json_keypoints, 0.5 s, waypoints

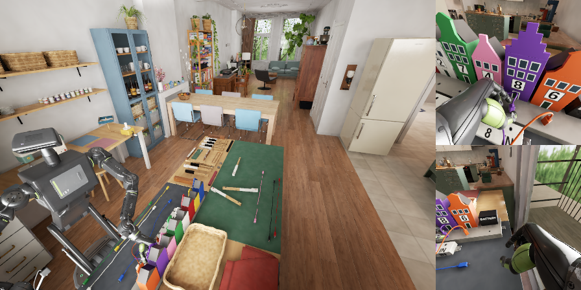R 568 -329 117, 19 58 -79, 95 -32 0, 11, tips 15 28 124, 15 65 125, 6 43 74, -10 40 66, -22 39 60. L 679 -54 60, 41 -49 -77, -75 -67 2, 11, tips 15 -28 124, 15 -66 125, 6 -44 74, -10 -40 68, -22 -39 59. Base. Camera 1247 -374 1077, -37 78 -51, 91 42 -2
{"right": {"points": [544.3, -398.7, 211.9, 552.9, -324.1, 117.0, 582.3, -333.9, 117.1], "thumb": [14.8, 28.4, 124.3], "index": [15.2, 65.3, 125.4], "middle": [6.2, 43.4, 74.0], "ring": [-10.1, 39.9, 66.5], "little": [-21.7, 38.8, 59.8]}, "left": {"points": [629.1, 4.2, 152.7, 666.8, -64.9, 60.8, 690.2, -44.0, 60.0], "thumb": [15.3, -28.3, 124.1], "index": [15.4, -65.6, 125.5], "middle": [6.0, -43.9, 73.9], "ring": [-9.8, -40.5, 67.9], "little": [-21.5, -39.1, 59.2]}, "base": [0.0, 0.0, 0.000]}

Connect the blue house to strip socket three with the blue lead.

{"right": {"points": [546.5, -383.7, 235.8, 550.3, -326.5, 129.2, 579.6, -335.2, 130.0], "thumb": [15.0, 28.7, 124.5], "index": [15.0, 65.4, 125.3], "middle": [6.1, 43.5, 74.1], "ring": [-10.0, 40.0, 65.8], "little": [-21.2, 39.3, 59.5]}, "left": {"points": [586.7, 51.8, 224.9, 614.8, -2.3, 120.3, 639.7, 16.4, 122.0], "thumb": [15.4, -28.2, 124.2], "index": [15.0, -65.8, 125.5], "middle": [6.0, -44.2, 73.7], "ring": [-9.8, -39.7, 67.0], "little": [-21.3, -39.1, 59.3]}}
